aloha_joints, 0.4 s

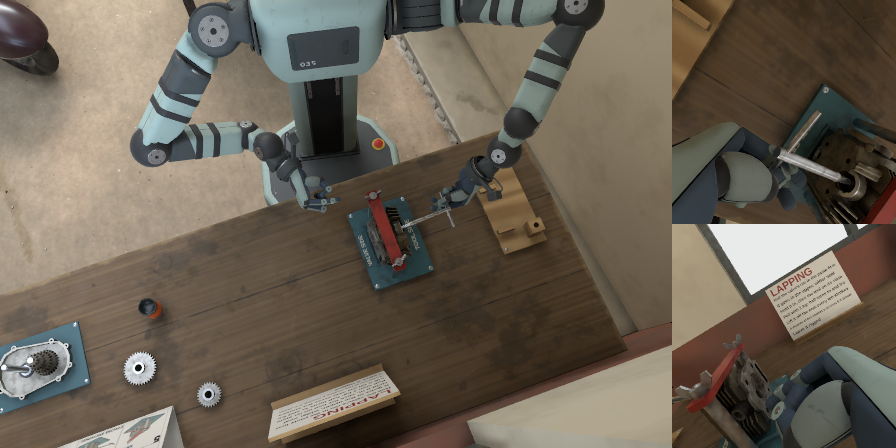R joints 49 45 58 131 -67 25 -70, 377 -15 101, 28 94 -17, 96 -29 -1, 0, tips 17 37 67, 15 40 104, 5 37 62, -8 34 55. L joints 138 61 18 120 20 -19 60, 433 198 124, 18 -94 -28, -8 -30 95, 0, tips 12 -52 97, 18 -35 103, 4 -24 94, -9 -37 46. Torso joints 770. Base. Camera 834 -45 1335, -31 2 -95, 13 99 -2
[2.403, 1.066, 0.307, 2.089, 0.346, -0.336, 1.047, 0.00, 0.012, -0.052, 0.097, 0.018, -0.035, 0.103, 0.004, -0.024, 0.094, -0.009, -0.037, 0.046, 0.859, 0.784, 1.013, 2.286, -1.163, 0.438, -1.217, 0.00, 0.017, 0.037, 0.067, 0.015, 0.040, 0.104, 0.005, 0.037, 0.062, -0.008, 0.034, 0.055, 0.770, 0.000, 0.000, 0.000]

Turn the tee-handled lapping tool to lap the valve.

[2.106, 0.893, 0.536, 1.650, 0.425, -1.123, 1.771, 0.00, 0.019, -0.071, 0.082, 0.014, -0.021, 0.094, 0.003, -0.023, 0.094, -0.009, -0.036, 0.047, 0.859, 0.780, 1.015, 2.286, -1.163, 0.443, -1.221, 0.00, 0.018, 0.037, 0.068, 0.015, 0.040, 0.104, 0.005, 0.037, 0.062, -0.008, 0.034, 0.055, 0.770, 0.000, 0.000, 0.000]
